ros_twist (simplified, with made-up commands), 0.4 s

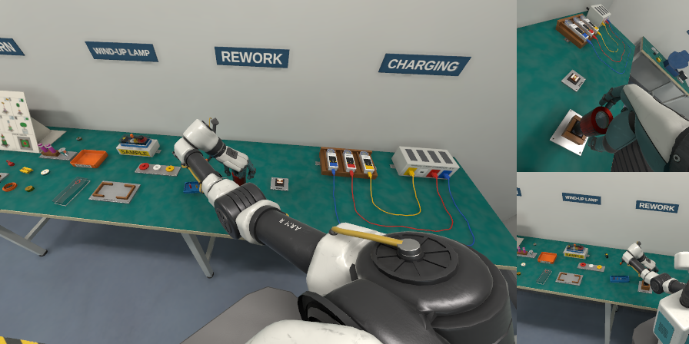R 542 -281 164, 2 -2 -100, -63 -78 0, 63, tips 15 8 125, 24 85 125, 6 85 125, -10 40 66, -21 39 60. Base. Head -34 47. Camera 59 -47 758, 56 -37 -74, -55 -83 0

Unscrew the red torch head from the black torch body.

twist: {linear: {x: 0.001, y: 0.002, z: -0.020}, angular: {x: 0.05, y: 0.04, z: -0.38}}
gripper: {position: 0.049}
thumb: {thumb_x: 0.000, thumb_y: 0.010, thumb_z: 0.000}
index: {index_x: 0.000, index_y: -0.014, index_z: 0.000}
middle: {middle_x: 0.000, middle_y: -0.014, middle_z: 0.000}
ring: {ring_x: 0.000, ring_y: 0.000, ring_z: 0.000}
little: {little_x: 0.000, little_y: 0.000, little_z: 0.000}
cmd_vel: {linear: {x: 0.000, y: 0.000}, angular: {z: 0.000}}
head: {pan: 0.00, tilt: 0.00}
